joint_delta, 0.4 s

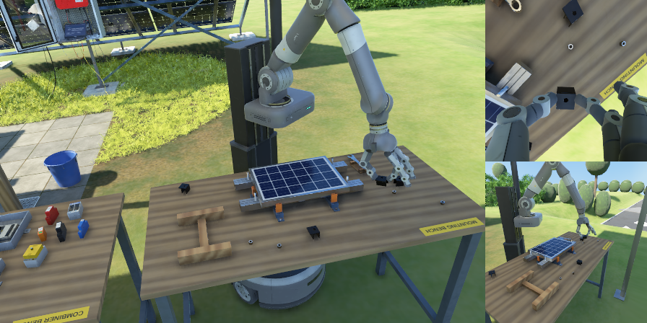R joints -1 31 -3 119 -2 21 -18, 578 -21 131, 20 -2 -98, 97 14 20, 31, tips 0 -29 175, 30 95 176, 0 26 178, -30 95 176. Torso joints 866. Base. Camera 1006 -1094 869, -64 58 -51, 71 70 -9

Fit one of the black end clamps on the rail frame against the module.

R412452384582549592728485t500507498i500500500m500488496r500500500 B500500500
